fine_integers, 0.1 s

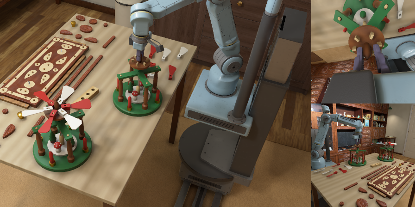R 386 342 240, 0 0 -100, 1 -100 0, 22. Base. Camera -42 1494 1163, 20 -69 -69, -93 -35 8
38572,34219,24018,-31400,-144,-70,2244,0,0,0

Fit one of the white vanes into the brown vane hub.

38574,34286,24378,-31386,-144,-97,2923,3,13,0
